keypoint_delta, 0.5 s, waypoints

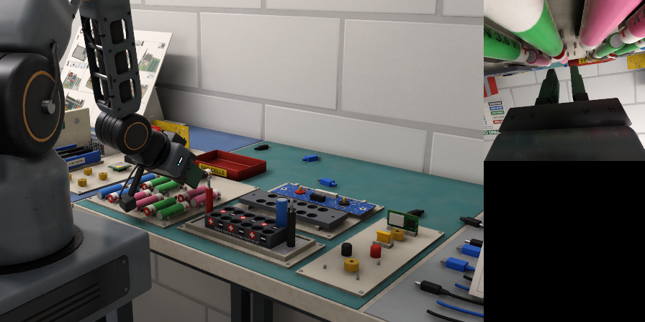R -102 360 1095, 50 62 60, -77 0 64, 22. Base. Camera 1213, 0 29 96, 100 1 0

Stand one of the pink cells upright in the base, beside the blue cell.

R500523499500500500500500500 B500500500
